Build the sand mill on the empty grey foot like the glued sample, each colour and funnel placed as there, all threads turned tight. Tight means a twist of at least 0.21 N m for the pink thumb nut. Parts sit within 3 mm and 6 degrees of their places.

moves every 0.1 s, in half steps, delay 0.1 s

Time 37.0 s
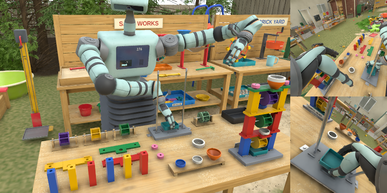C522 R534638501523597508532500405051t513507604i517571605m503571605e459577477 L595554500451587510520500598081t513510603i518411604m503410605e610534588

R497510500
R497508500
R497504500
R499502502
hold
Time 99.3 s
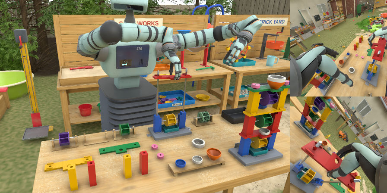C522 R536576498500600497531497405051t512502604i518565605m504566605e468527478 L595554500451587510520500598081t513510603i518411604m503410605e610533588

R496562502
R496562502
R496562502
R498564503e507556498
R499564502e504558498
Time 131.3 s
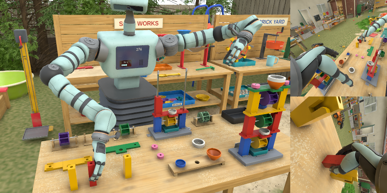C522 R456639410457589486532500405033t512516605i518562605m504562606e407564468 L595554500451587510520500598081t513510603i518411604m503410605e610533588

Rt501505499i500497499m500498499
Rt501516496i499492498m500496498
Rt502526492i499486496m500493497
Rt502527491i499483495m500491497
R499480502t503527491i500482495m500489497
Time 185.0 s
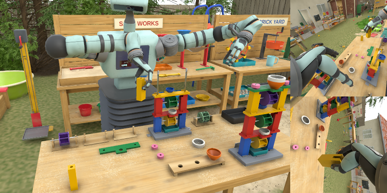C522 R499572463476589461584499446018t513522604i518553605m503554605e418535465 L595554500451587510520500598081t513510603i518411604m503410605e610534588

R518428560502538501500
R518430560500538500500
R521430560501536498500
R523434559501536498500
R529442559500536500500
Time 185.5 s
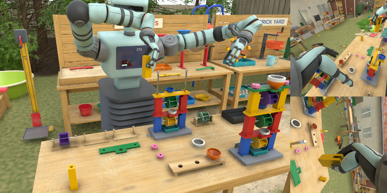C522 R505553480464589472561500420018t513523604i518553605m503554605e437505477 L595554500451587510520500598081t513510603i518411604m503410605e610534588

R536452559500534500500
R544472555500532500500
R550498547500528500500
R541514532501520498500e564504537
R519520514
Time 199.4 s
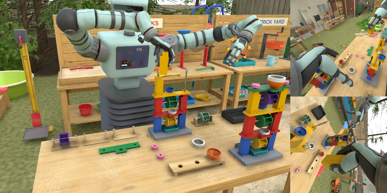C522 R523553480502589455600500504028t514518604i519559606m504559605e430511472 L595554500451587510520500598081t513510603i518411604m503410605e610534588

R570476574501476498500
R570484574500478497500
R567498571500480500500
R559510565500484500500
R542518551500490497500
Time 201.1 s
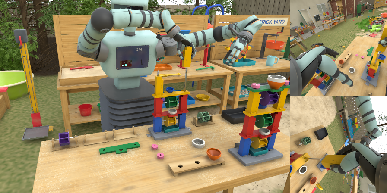C522 R550553507514589457595500531028t515518604i519559606m504559605e459511480 L595554500451587510520500598081t513510603i518411604m503410605e610534588

hold
R494496501
hold
hold
R497500500500502503500
R496504499
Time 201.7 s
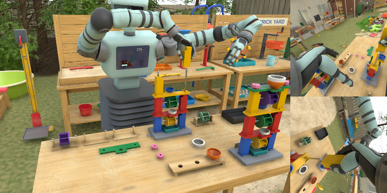C522 R550553507514589457595500531028t514518604i519559606m504559605e459511480 L595554500451587510520500598081t513510603i518411604m503410605e610534588

R496504502
R496504502
R496510502
R497514500
hold
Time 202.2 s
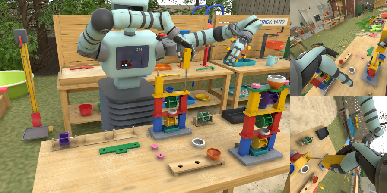C522 R550555507513589457595501530028t513518604i519558606m504559605e459512480 L595554500451587510520500598081t513510603i518411604m503410605e610534588

R499508502
R500508500500500503500
hold
R497508500
R497506500
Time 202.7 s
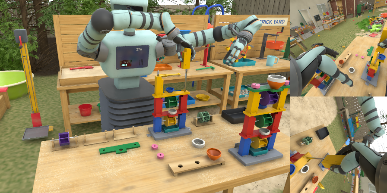C522 R550555507512589457595501530028t512518604i518558605m504559605e460512480 L595554500451587510520500598081t513510603i518411604m503410605e610534588

R498494499t504528491m500491498
R498482499
R497482500
hold
R495494504
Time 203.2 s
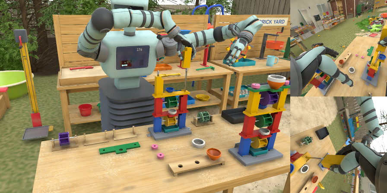C522 R550553507512590457595502530028t514518604i519558605m504559606e459511480 L595555500451587510520500598081t513510603i518411604m503410605e610534588

hold
R497496500
hold
hold
hold
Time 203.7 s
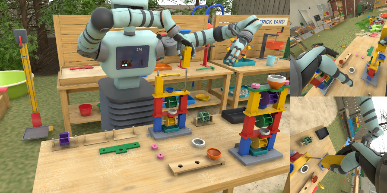C522 R550553507512589457595502530028t514518604i519558605m504559606e459511481 L595554500451587510520500598081t513510603i518411604m503410605e610534588

R498498503497506498500
R498500503496508495500
R498502503496506495500
R496504502498502499500
R496510502
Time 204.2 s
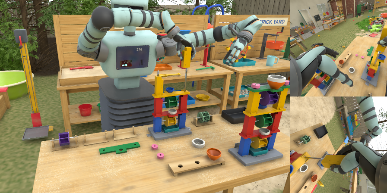C522 R550554507512588455597500526028t514518604i519558605m504559606e460510481 L595554500451587510520500598081t513510603i518411604m503410605e610534588

R497514500
R497508500
hold
hold
hold
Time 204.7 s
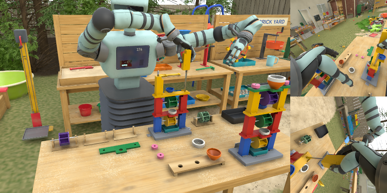C522 R550556507512588455597500526028t514518604i519558605m504559606e460511481 L595554500451587510520500598081t513510603i518411604m503410605e610534588

R496518502499504502500
R498542503498506503500
R498560503
R496574502
R494576501e515540489
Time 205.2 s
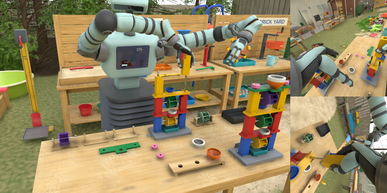C522 R550565507509588453597502523028t514518604i519558605m504559606e463514481 L595554500451587510520500598081t513510603i518411604m503410605e610534588

R496570502
R496552502
R496534502
R496520502
R496512502
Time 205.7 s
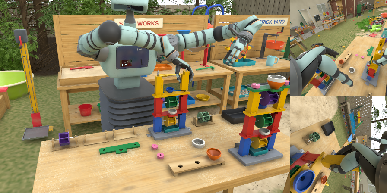C522 R550582507510588453597502524028t514518604i519558605m504559606e466523478 L595554500451587510520500598081t513510603i518411604m503410605e610533588

R496506502
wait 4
Rt501514497i499491498m500495499
R496500502t500499500i500499500m500499500
R496498502i500501500m500501500
Rt500499500i500502500m500502500
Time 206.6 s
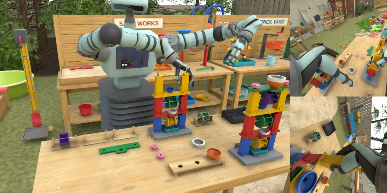C522 R550584507510588453597502523031t513516605i518559606m503560606e466525478 L595554500451587510520500598081t513510603i518411604m503410605e610533588

R496494502t501499500i500502500m500502500
R496488505t501498500i500502500m500503500
R495468514t500493500i500508500m500508500
R494450515t499491500i500510500m500510500
R503446485t499493500
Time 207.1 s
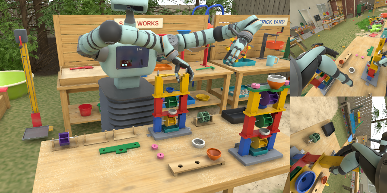C522 R549579509509588453597502524042t513512605i518566606m503566606e466522479 L595554500451587510520500598081t513510603i518411604m503410605e610533588

R515452446t500497500
R522470417
R522488399
R512498392503500500500
R493504395506500499500
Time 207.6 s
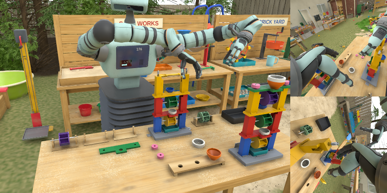C522 R554572489509588454597502524052t513507605i518571606m503572606e461522476 L595554500451587510520500598081t513510603i518411604m503410605e610533588

R460512409507500500500
R432522427510498503500
R411526452513498502500
R399528473515500503500
R395530487516500505500
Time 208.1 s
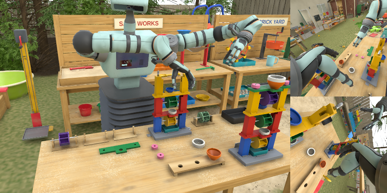C522 R539578469508593463597501525052t513507605i518571606m503572606e443531467 L595554500451587510520500598081t513510603i518411604m503410605e610533588

R394530496516498505500
R392532498516498505500
R394532496515498506500
R394530496515498506500
R392530498516498505500e407510521
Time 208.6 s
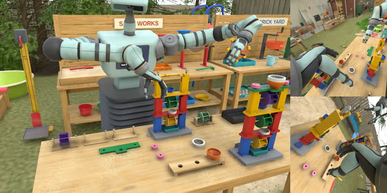C522 R510587467505597477596501527052t513507605i518571606m503572606e415537465 L595554500451587510520500598081t513510603i518411604m503410605e610533588

R394532496516498505500
R394532496515500506500
R394530496515498506500
R394530496518498506500
R394532496518498506500
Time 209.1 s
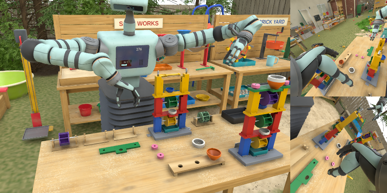C522 R481596466502600492596500528052t513507605i518571606m503572606e390540474 L595554500451587510520500598081t513510603i518411604m503410605e610533588

R395532495515498506500
R395532495515498506500
R394532496516498505500
R394532496516498505500
R395532495515498506500
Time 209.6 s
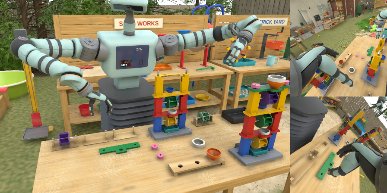C522 R451606465498600507596500529052t513507605i518571606m503572606e372540487 L594554500451587510520500598081t513510603i518411604m503410605e610533588

R395532495515498506500
R395532495515498506500
R395532495515498506500
R401530497515498506500
R418524497512498507500
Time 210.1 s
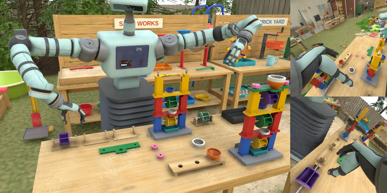C522 R422615463494598521595499531052t513507605i518571606m503572606e366539496 L594554500451587510520500598081t513510603i518411604m503410605e610533588

R442516497509498504500
R471508499
R492502501
hold
hold
hold
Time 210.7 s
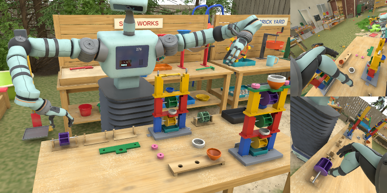C522 R412619463491596526595500532052t513507605i518571606m503572606e365540497 L594554500451587510520500598081t513510603i518411604m503410605e610533588

hold
hold
R503498502
hold
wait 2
R497516508
